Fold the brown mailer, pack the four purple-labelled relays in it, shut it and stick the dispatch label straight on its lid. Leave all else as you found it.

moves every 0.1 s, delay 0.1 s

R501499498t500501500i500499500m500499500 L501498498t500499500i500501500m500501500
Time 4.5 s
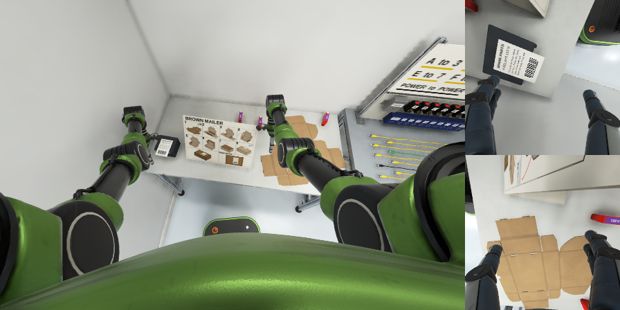C565 R551718374500600500493500600126t500425646i512574647m488574647e551632310 L388718359500600500508500400126t500575645i512426647m488426647e416626303

R507498501502501500500t500509500i500491500m500491500 L498498501503496501500t500491500i500509500m500509500
R518497505505504500500t500512500i500488500m500488500 L495497505507491502500t500488500i500512500m500512500
R528494510511511500500t500511500i500489500m500489500 L495495510514481502500t500489500i500511500m500511500
R533492514516520501500t500510499i500490499m500490499 L499493513519472501500t500489500i500511500m500511500
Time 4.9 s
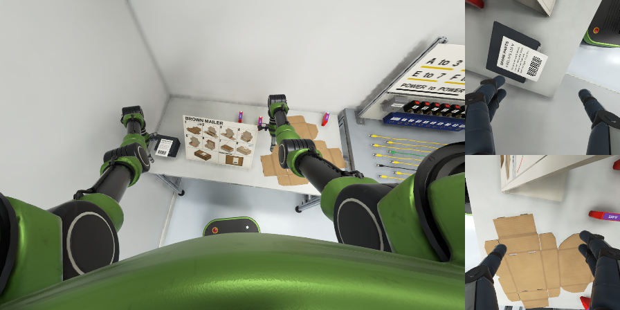C565 R554718375500600503495497600112t500435646i512564647m488564647e552632309 L387718360499600504514504401113t500566646i512436647m488436647e416627301

R523491512518529503500t500503500i500501500m500501500 L510492513522465499500t500497500i500500499m500500499
R506489506518536506500t500510501i500493501m500493501 L524491509522461497500t500490501i500507501m500507501
R493488498515541509500t500503500i500496500m500496500 L541490503520460493500t500497500i500503500m500503500
R490485491512543512500t500504499i500497499m500497499 L554488495517460489500t500497500i500505500m500505500
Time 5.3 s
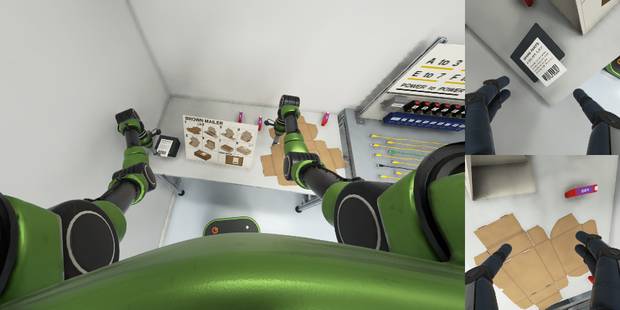C565 R560715380501597523529478593098t500444646i512558647m488558647e556639300 L391716365493596527551526418097t500557646i512442647m488442647e419638289

R495481487510543514500t500501499i500498499m500498499 L561484487514462485500t500499499i500503499m500503499
R501477484508542516500t500509500i500494500m500494500 L565480481511464482500t500489500i500508500m500508500
R506473481506541518500t500523499i500482500m500482500 L566479478508469480500t500474498i500519500m500519500
R511468477504540521500t500499500i500499500m500499500 L566480476505473480500t500501500i500499500m500499500
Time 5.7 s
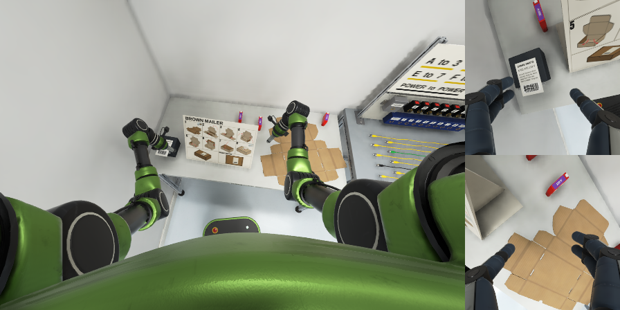C565 R558708376501594533574477564086t500449646i512552647m488552647e557647285 L411710362494592538585525454084t500550646i512449647m488449647e430649270

R517463474503539523500 L566483476502478480500i500495500m500495500
R525459471502538525500 L567486476501482481500t500515500
R529461473501532524500 L568488476500485482500
R530467477500524520500 L567489476499487483500
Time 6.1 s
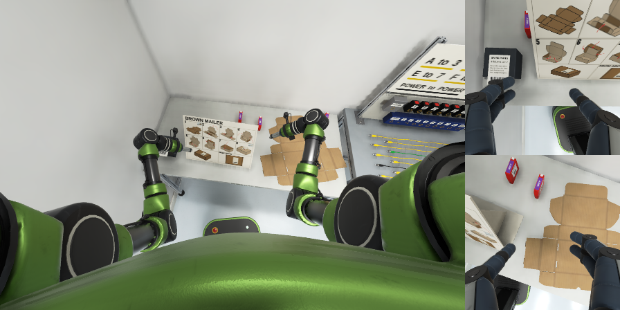C565 R564696368492592538597499523088t500447646i512552647m488552647e558652271 L433704354504591540598506479088t500553646i512448647m488448647e437654254

R523478485500515514500 L560490478499489485500
R513488492 L549492482499492487500
L532495488500495491500
L516497494
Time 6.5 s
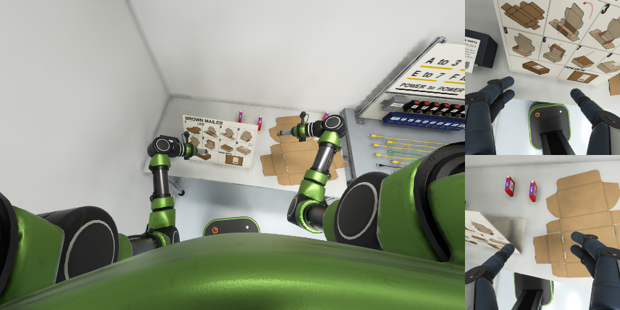C565 R570688364484590541599515506090t500446645i512552647m488552647e559653265 L453701347514591540599489491089t500554646i512448647m488448647e441655242

hold
L500499499500500499500
hold
hold
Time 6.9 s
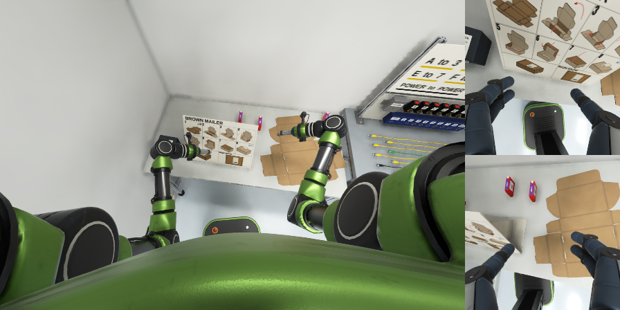C565 R571688364484590540599515506090t500446645i512552647m488552647e559653265 L456701346516590540599486493089t500554646i512448647m488448647e442655239

hold
hold
hold
R500499498 L500499498
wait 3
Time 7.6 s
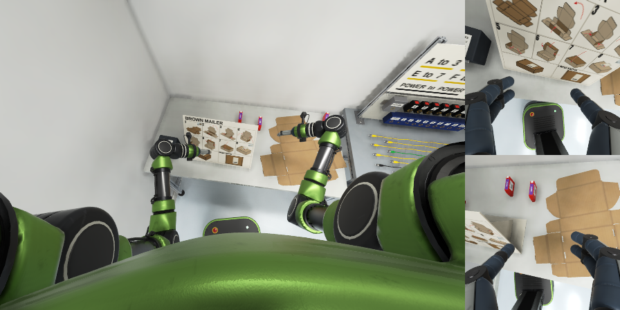C565 R571688363485590540599514506090t500446645i512552647m488552647e559653265 L456701346516590540599486493089t500554646i512448647m488448647e442655239

hold
B499498500
B498493501
B496485502
B494477503
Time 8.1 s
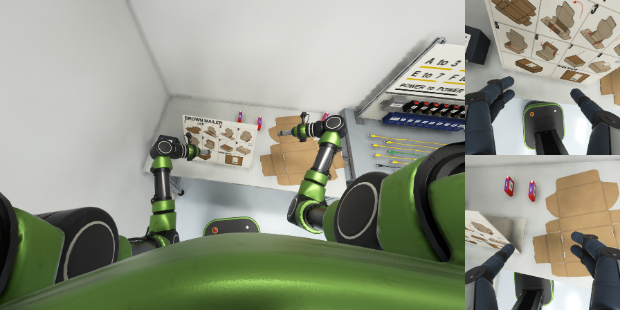C565 R571688363485590540599514506090t500446645i512552647m488552647e560653265 L456701346516590540599486493089t500554646i512448647m488448647e442655239

B492469504
B491462505
L503499499 B489456506
B488450506
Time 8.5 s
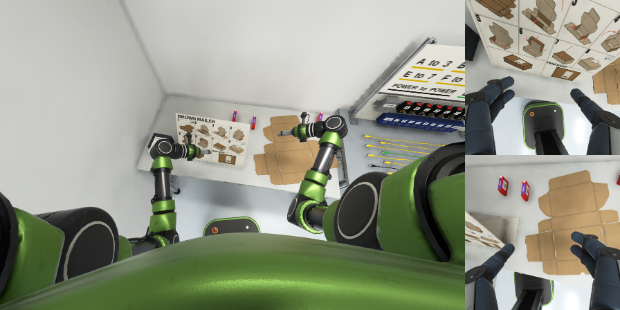C565 R571688363485590540599514506090t500446645i512552647m488552647e558653265 L456701346516590540599486492089t500554646i512448647m488448647e440655240

B486445507
B485441508
B484438508
B484435508
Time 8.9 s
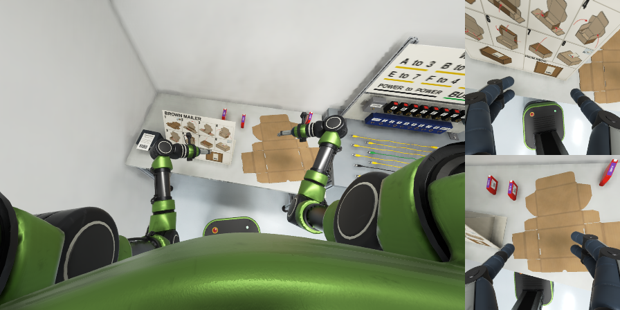C565 R571688363485590540599514506090t500446645i512552647m488552647e557653265 L456701346516590540599486493089t500554646i512448647m488448647e439655240

B483432508
B483431509
B483431509
B484433509
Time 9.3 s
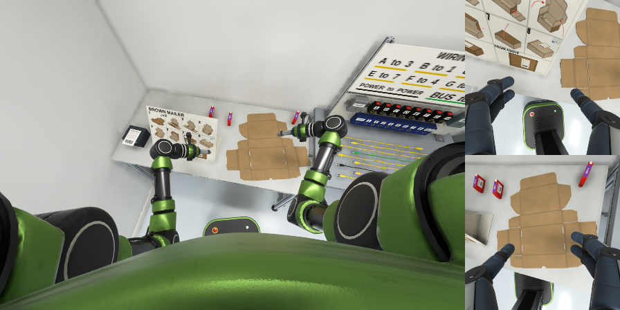C565 R571688363484590540599514506090t500446645i512552647m488552647e556653265 L456701346516590540599486493089t500554646i512448647m488448647e438655240

B484435508
B484437508
B485441507
B486445507
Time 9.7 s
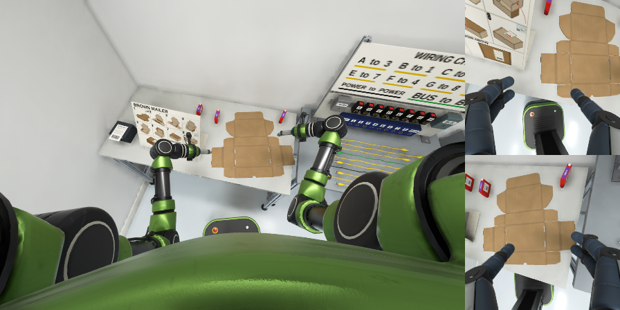C565 R571688363484590540599515506090t500446645i512552647m488552647e556653265 L456701346516590540599486493089t500554646i512448647m488448647e438655240

B487450506
B489456506
B491463505
B492470504
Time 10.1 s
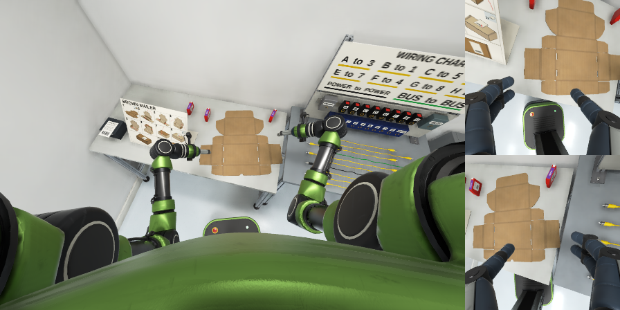C565 R570688364484590540599515506090t500446645i512552647m488552647e556653266 L455701346516590540599486493089t500554646i512448647m488448647e438655240

B494477503
B496485502
B498492501
hold
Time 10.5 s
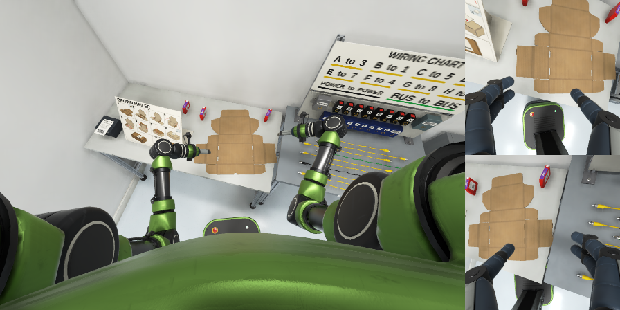C565 R570688364484590540599515506090t500446645i512552647m488552647e558653265 L455701346516590540599486493089t500554646i512448647m488448647e440655240

hold
hold
hold
hold
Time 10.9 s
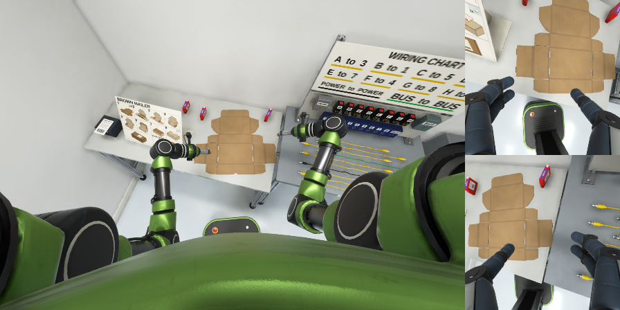C565 R571688363485590540599514506090t500446645i512552647m488552647e560653265 L456701346516590540599486493089t500554646i512448647m488448647e442655239

hold
R500502499 L500501499
R499507499e500507501 L499507499e500507501
R499514499e500515501 L499515499e500516501
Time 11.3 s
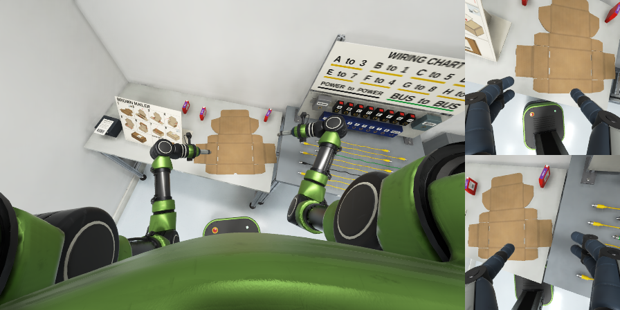C565 R571689363484590540599515506090t500446645i512552647m488552647e559653265 L456701346516590540599486492089t500554646i512448647m488448647e441655239

R499522499e500523501 L499523499e500523501
R500528499e500526500 L500529499e500526501
R500531499e500526500 L500532499e500526501
R500529499e500526500 L500528499e500526501
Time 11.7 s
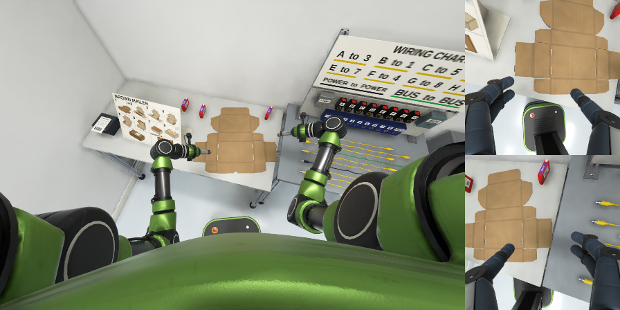C565 R571689363484590540599514506090t500446645i512552647m488552647e559652265 L456702346516590540599486493089t500554646i512448647m488448647e442654239

R500526499e500526500 L500525499e500526501
R500524499e500526501 L500524499e500526501
R500525499e500526501 L500526499e500526501
R500525499e500526501 L500526499e500526501
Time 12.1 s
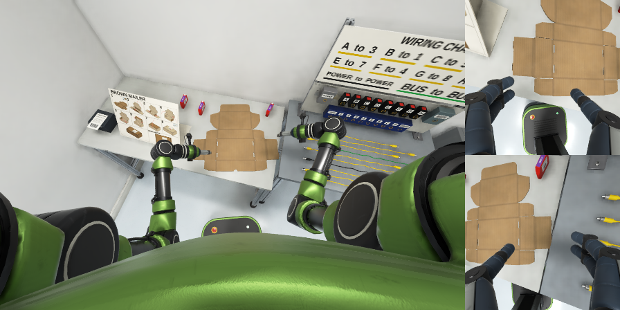C565 R571690363484590540599515506090t500446645i512552647m488552647e559652265 L456702346516590540599486493089t500554646i512448647m488448647e442654240

R500525499e500526501 L500525499e500526501
R500525499e500526500 L500525499e500526501
R499525499e500526500 L499525499e500526501
R499525499e500526500 L499526499e500526501
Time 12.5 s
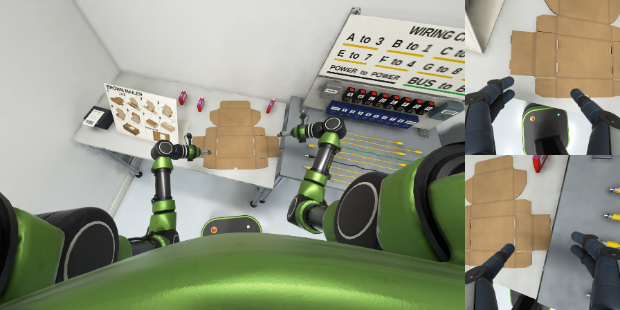C565 R571690363484590540599514506090t500446645i512552647m488552647e559652265 L456702346516590540599486493089t500554646i512448647m488448647e442654240

R499525499e500526501 L499525499e500526501
R500522499e500526501 L500522499e500526501
R500516499e501524502 L500516499e500524501
R500508499 L500509499
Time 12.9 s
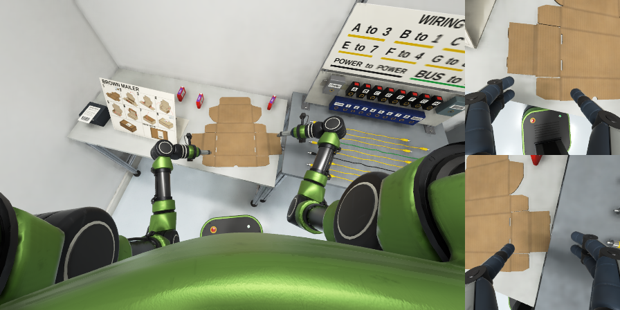C565 R571690363484590540599514506090t500446645i512552647m488552647e559652265 L456702346516590540599486493089t500554646i512448647m488448647e442654240

hold
hold
hold
hold
R491496507 L502502511
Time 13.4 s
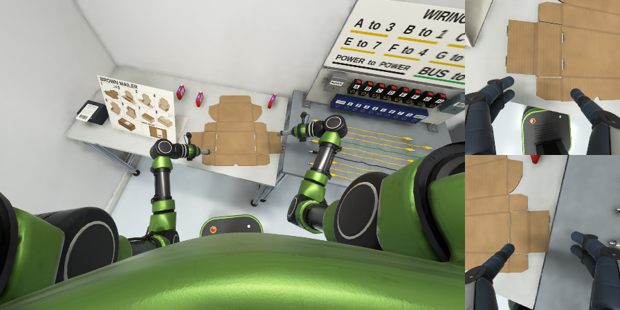C565 R571688363485590540599514506090t500446645i512552647m488552647e559653265 L456701346516590540599486493089t500554646i512448647m488448647e442655240

R482493518 L505504525
R468497533 L509507545
R457506544 L512509559
R451518549 L514510569
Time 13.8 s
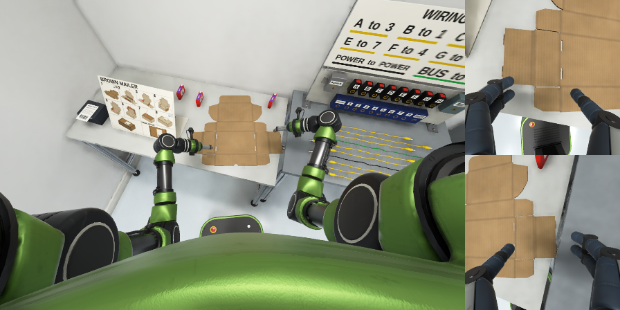C565 R564687371485590540599514506090t500446645i512552647m488552647e559653269 L458702356516590540599486493089t500554646i512448647m488448647e441655247

R451528549 L515511572
R454538545 L516510572
R459544540 L515510569
R467542531 L513507559501499500500
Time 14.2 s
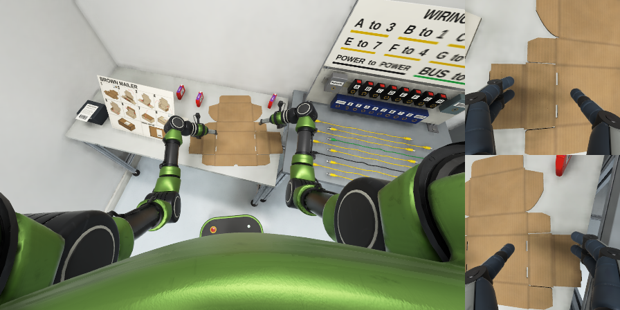C565 R548697387485591540599514506090t500446645i512552647m488552647e558650279 L463707380516591539599486492089t500554646i512448647m488448647e440650270

R477535521 L510506545
R487522511 L506503526
hold
R498502500
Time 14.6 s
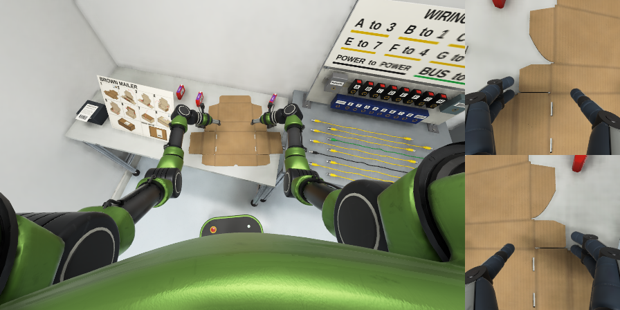C565 R541709394485590540599514506090t500446645i512552647m488552647e556646287 L467709394516590540599486493089t500554646i512448647m488448647e441642288

hold
L499499499
hold
hold
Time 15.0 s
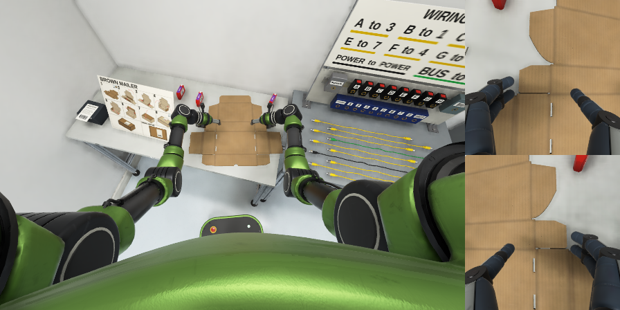C565 R540709395485590540599514506090t500446645i512552647m488552647e556646288 L467709395516590540599486493089t500554646i512448647m488448647e441641289

R500504499 L500504499
R500510499 L500510499
R500518498 L500518498
R500523499 L500524499
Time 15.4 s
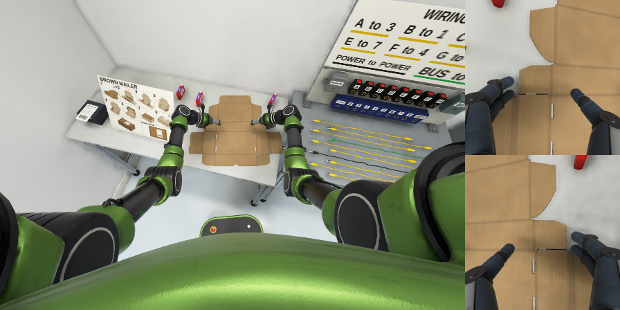C565 R540711395485590540599514506090t500446645i512552647m488552647e556646288 L467711395516590540599486493089t500554646i512448647m488448647e441641290

R500523499 L500523499
R500519499 L500518499
R500511499 L500511498
R499506497 L499505497
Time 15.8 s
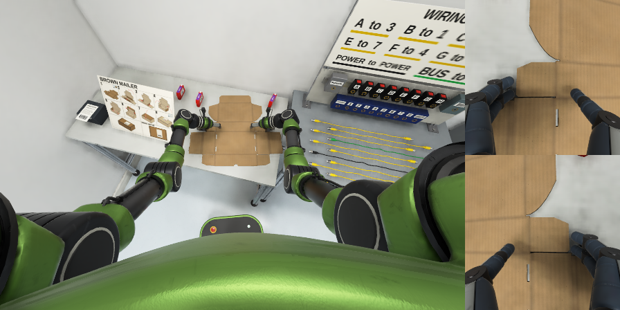C565 R541718395485590541599514505089t500446645i512552647m488552646e557645291 L467718395515590540599486493089t500554646i512448647m488448647e441639293

R496505491 L497505493499501499500m500499500
R492505484499501501500m500502501 L493505487499501499500m500498500
R486505472499502501500 L487504477499502499500
R481505463499503501500 L482504469499502499500
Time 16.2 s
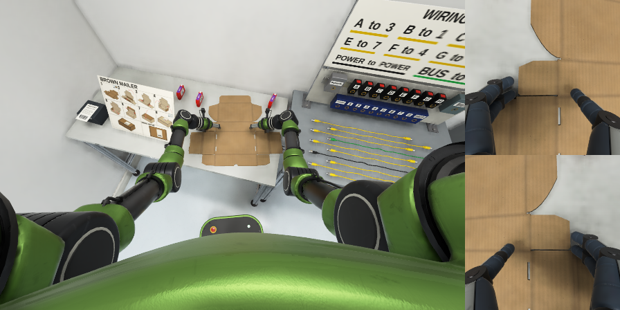C565 R539718393486590541599513506090t500446645i512552647m488554646e556646289 L465718394515590541599487492088t500554646i512448647m488450646e441639292

R478505457499503502500 L479504465499503498500m500495501
R478505457499503502500m500497501 L478504465m500494501
R481505463499503503500m500496501 L481504470499502498500m500493501
R485505471 L486505476499502499500m500493500
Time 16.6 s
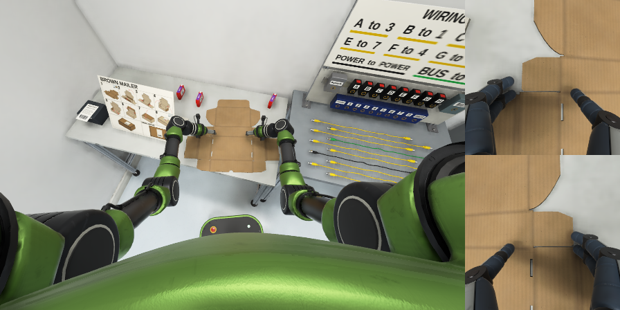C565 R533718381488590542599512503091t500446645i512552647m488556646e553651276 L459718385517590540599487489088t500554646i512448647m488450647e439645283

R491505481m500495501 L492505485m500492500
R495505489m500495501
Rm500494501 Lm500492500
hold
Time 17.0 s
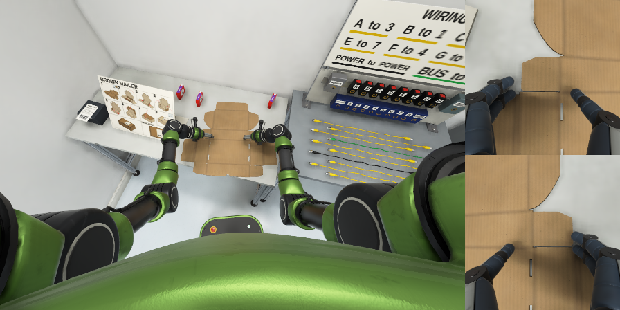C565 R530718376488590542599512502091t500446645i512552647m488556646e552653269 L456718381517590540598487487088t500554646i512448647m488449647e438648278

Rm500493501 Lm500491500
Lm500491499
Rm500493502 Lm500490499 B497498505
Rm500492502 B488491519
Lm500490499 B477481537
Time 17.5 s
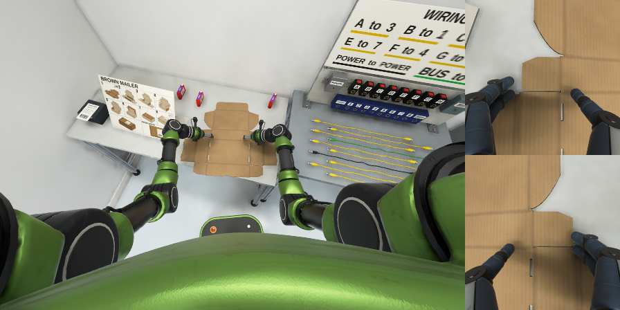C565 R530718376488590542599512501092t500446645i512552647m488557646e552653268 L456718380517590540598487487089t500554646i512448647m488448647e438648278

Rm500488502 B470475549
Rm500487502 B470475549
B477480538
Rm500491501 B488490520
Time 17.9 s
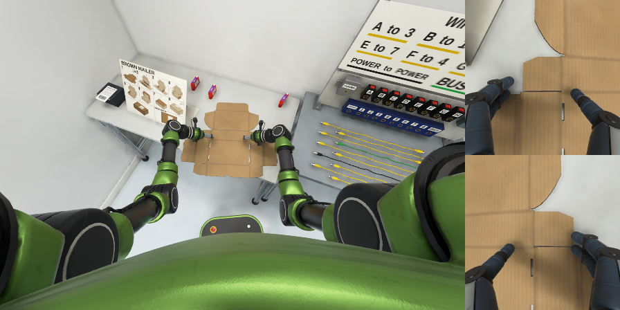C565 R530718376488590542599512501089t500446645i512552647m488552647e551653270 L456718380517590540598488487093t500554646i512448647m488440646e437648280

Lm500501501
Rm500495500 Lm500503501
Rm500496501 Lm500505502
Rm500497501 Lm500505502
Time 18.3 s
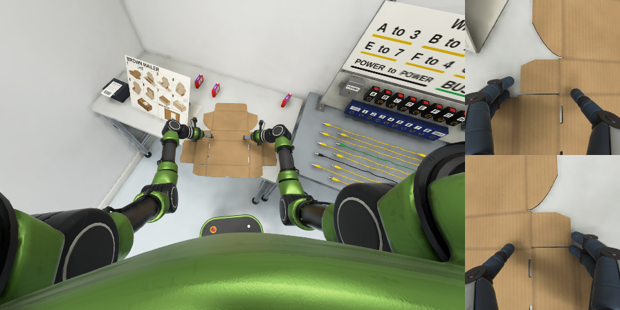C565 R530718376488590541599513501088t500446645i512552647m488550646e552653268 L456718380517590540598487488093t500554646i512448647m488441645e438648277

Rm500497501 Lm500505502
hold
Rm500498501 Lm500506502
Lm500508502
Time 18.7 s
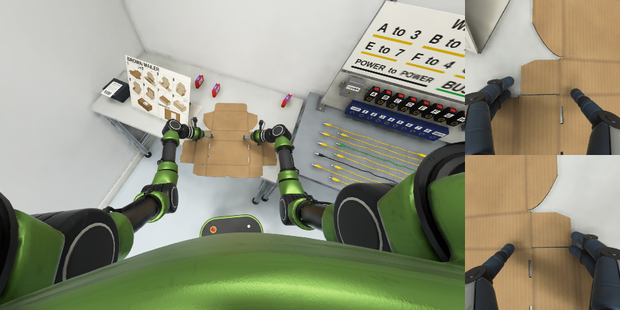C565 R530718376488590541599513501088t500446645i512552647m488550646e552653269 L455718380516590540599488488092t500554646i512448647m488442646e438648278

Rm500500502
Rm500500502 Lm500509501
Rm500501502 Lm500510501
Rm500501501 Lm500511501
R500495499500500500500m500502501 L501496500500500500500m500511501
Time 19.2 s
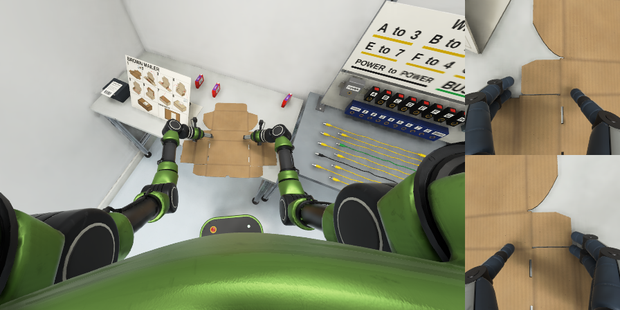C565 R530718376488590541599513501088t500446645i512552647m488550647e552653269 L456718380516590540599488488092t500554646i512448647m488443646e438648278

R499486496501500500500 L502487499m500512501
R494478484503500499500m500503500 L510481497498500501500
R487477461506501498500 L523480491495499502500m500499500
R481482441508502496500m500501499 L538487485492498504500m500494500
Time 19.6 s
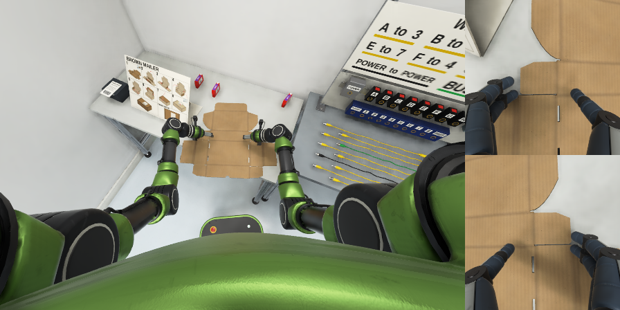C565 R529714372489590543599511501090t500446645i512552647m488552648e552654264 L457714379515591538599489488086t500554646i512448647m488454647e438648274

R478490429510503495500 L547494482490498505500
R476495427510503495500 L551500482489498505500
R476499427510502495500 L552504483489498505500
R475501428510502495500 L552505484488498506500
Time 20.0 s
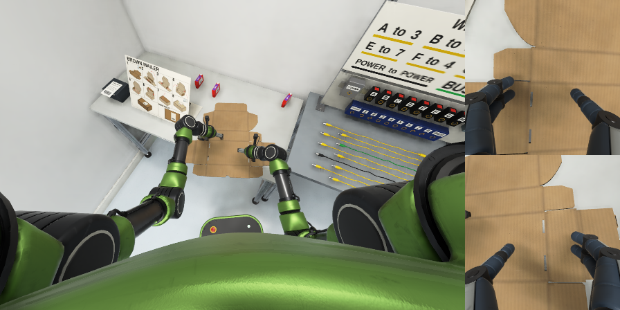C565 R521710351496585552600505498090t500446645i512552647m488553647e553654240 L472713374508596528599494492089t500554646i512448647m488448647e443649275

R474502429510502495500 L552505483488498506500m500499500
R469506433509502495500 L549508483489498506500
R461514440507501497500 L543516484491498505500
R453522449 L533521488493498503500
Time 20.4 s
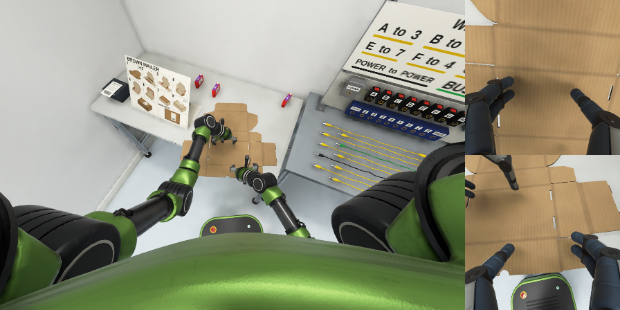C565 R512711328504579561600498496090t500446645i512552647m488553647e566649220 L489715368500599515600500495089t500554646i512448647m488448647e450647277

R446529458502499500500 L518521493
R449532468 L507516497
R461535479 L500512498
R476536491500500501500 L498513498
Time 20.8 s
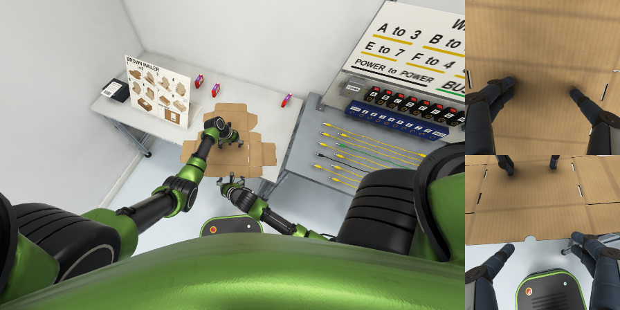C565 R495721315505577563600497496090t500446645i512552647m488553647e577649230 L496720366499599510600502496089t500553645i512448647m488446647e454645281

R486535501 Lt500502500m500501500
R492526509
R495507516
R498488518 Lt500503500m500501501
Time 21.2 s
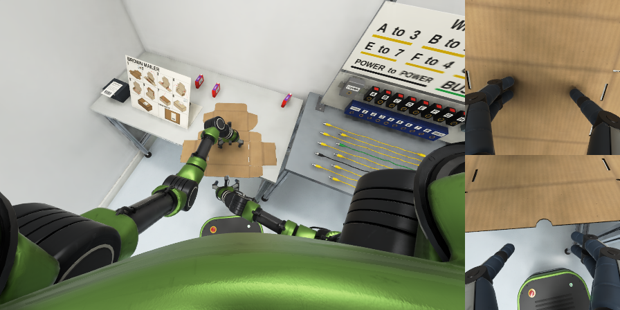C565 R490732316504577564600498496090t500446645i512552647m488553647e572652238 L496720367499599510600501496089t500553645i512448647m488446646e454645282

R499473514
R500466511 Lt500503501m500502502
R500464513 Lt500503501
R499465519 L499512497
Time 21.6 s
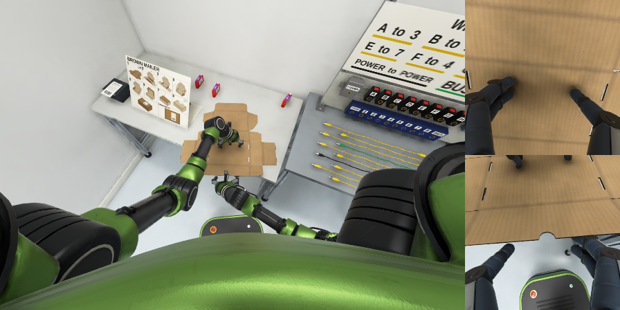C565 R490724320504577563600499495090t500446645i512552647m488553647e571652237 L496720367499599510600501496089t500553645i512448647m488446646e454645283

R499468525i500501500 Lt500504501
R499473530 Lm500502502
R500480535 Lt500505500
R501487538
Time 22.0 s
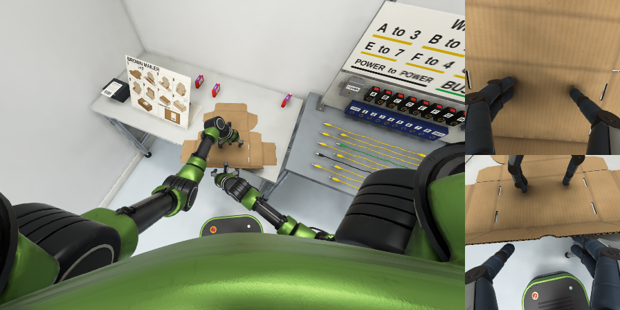C565 R490714327504578563600499495090t500446645i512553647m488553647e569652236 L496720367500599510600501496089t500553646i512448647m488446646e454645282

R501496541501499499500
R501502538502499499500 Lt500505500
R501506532
R501507522 Lt500506500
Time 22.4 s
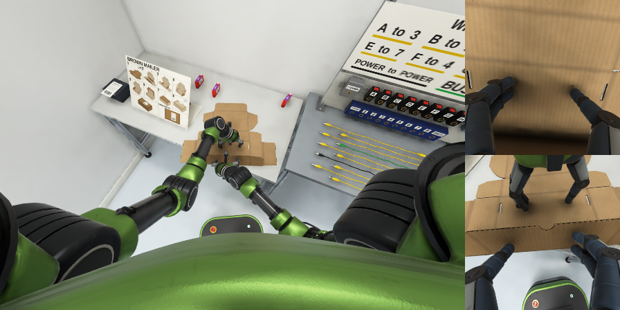C565 R490713340504577564600499495091t500446645i512554646m488553647e562654239 L496720367499599510600501496089t500553646i512448647m488447647e454645282

R501506513i500499500 Lt500506499
R500503507501499500500
Ri500498501
hold
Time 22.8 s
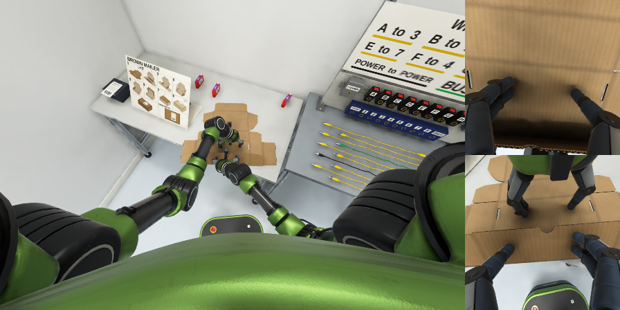C565 R490714344504576565600498496091t500446645i512554646m488553647e559654241 L496720367499599510600502496089t500554645i512448647m488447647e454645282

Lt500506500
R500500500t500503500i500495500m500497500
R500495492t500512500i500488500m500489500
R500488481t500512500m500489500
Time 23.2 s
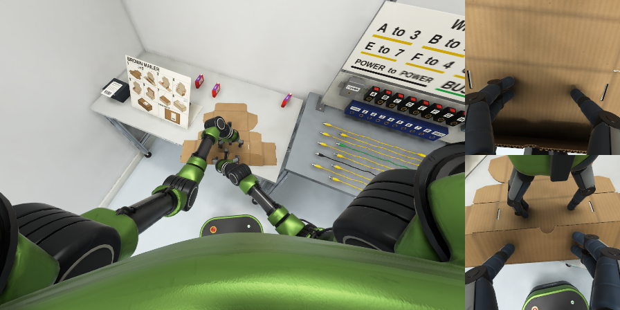C565 R491714344504576565600498496089t500447645i512554647m488552647e559654241 L496720367499599510600502496090t500554645i512448647m488447647e454645282

R503475468t500512500i500487500m500489500
R508462462t500510500i500488500m500489500
R519451474t500505500i500490500m500495500
R530447495499500501500t500504500i500495500m500495500 L499512497
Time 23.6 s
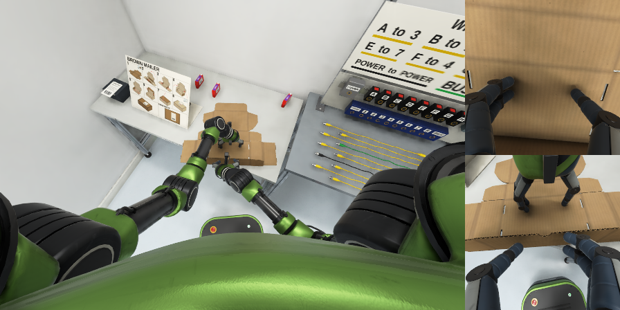C565 R492705333504576565600498496060t500462646i512539646m488538647e565653236 L496720367499599510600502496090t500554646i512448647m488447647e454645282

R536453522498499503500t500503500 L499505497m500502501
R538461542497498505500t500512498i500493499m500490499 L498497496
R537472555495497508500t500504500i500497500m500497500 L490488491502501498500
R536480561494496511500t500498500i500499500m500500499 L479480484504501496500t500496500i500503500m500503500
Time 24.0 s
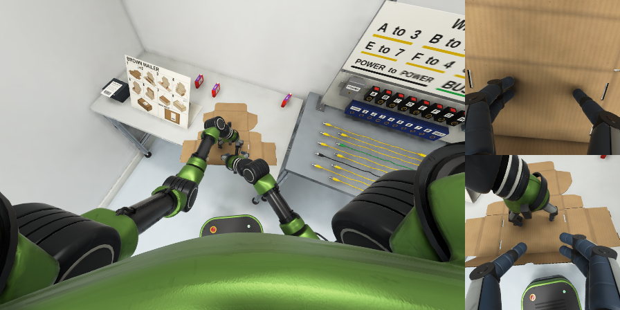C565 R503689339500578563600502498047t500469645i512533646m488532647e565652228 L495720366498600510600502496094t500559645i512448647m488448647e454645281

R538489561492495514500m500503500 L467479477506502493500t500483501i500510500m500509500
R542496559491495516500 L461484472508502492500t500472499i500519499m500517499
R547504557490494518500 L458489470508502491500t500501500i500496500m500496500
R551510555490494519500 L457492470508502491500t500510499m500491499
